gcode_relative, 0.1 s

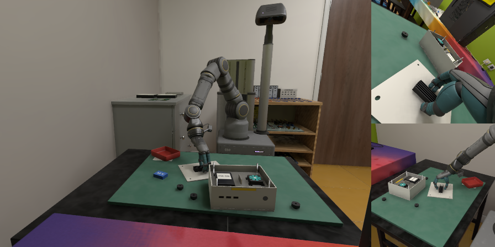R 473 -139 690, -1 1 -100, 90 43 0, 34, tips 13 16 104, 20 62 105, 6 63 105. Base. Camera 1182 -65 1010, -96 -19 -21, -20 98 0

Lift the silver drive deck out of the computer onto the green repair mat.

G91 G1 X0.0 Y0.0 Z7.0 A0.0 B0.0 C0.0 S34.7
